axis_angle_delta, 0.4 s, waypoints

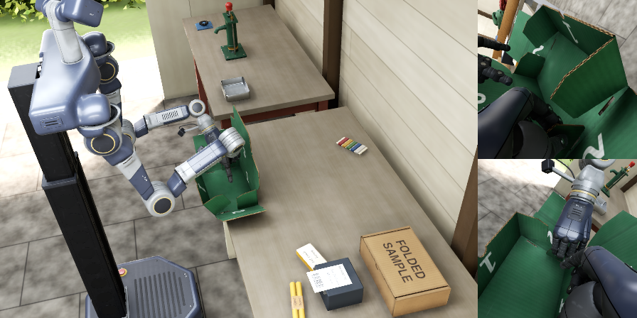R 448 -23 122, 1 -1 -100, 4 100 -1, 71, tips 16 -12 123, 15 104 124, 6 44 74, -10 40 66, -21 39 60. L 461 123 44, 42 -1 -91, 2 100 0, 0, tips 16 -42 123, 20 -54 125, 5 -52 124, -12 -50 121, -28 -51 110. Base. Camera 256 -1456 1314, 13 77 -62, 97 -22 -8

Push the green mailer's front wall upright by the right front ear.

right position: -1.8 -8.5 2.0; rotation: 0.29 0.08 -0.95 3.2; gripper: 7.2; thumb: 0.0 0.0 0.1; index: 0.0 0.2 -0.1; middle: 0.0 0.0 0.0; ring: 0.0 0.0 0.0; little: 0.1 0.0 0.0
left position: 0.1 0.2 -0.5; rotation: 0.30 0.73 0.62 0.5; gripper: 0.0; thumb: 0.6 -2.9 -1.5; index: 0.0 1.9 -1.0; middle: 0.0 0.7 -0.4; ring: 0.1 0.5 -0.2; little: 0.0 0.0 0.0
base: 0.0 0.0 0.0
